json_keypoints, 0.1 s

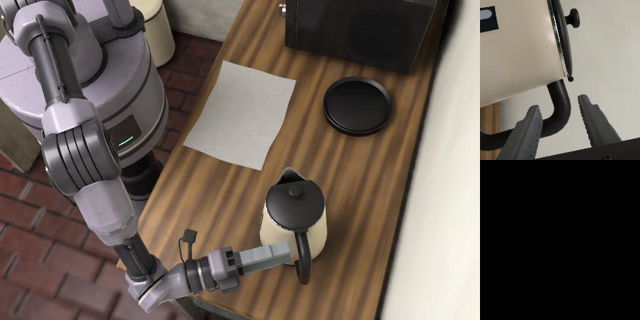R 573 235 178, 19 98 0, 0 0 100, 46. Camera 814 102 1100, -45 14 -88, 42 90 -7
{"arm": {"points": [550.5, 116.9, 178.7, 573.4, 234.5, 145.4, 573.5, 234.8, 211.2]}}

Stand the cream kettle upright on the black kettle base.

{"arm": {"points": [550.5, 135.9, 178.8, 573.5, 253.5, 145.4, 573.5, 253.8, 211.2]}}
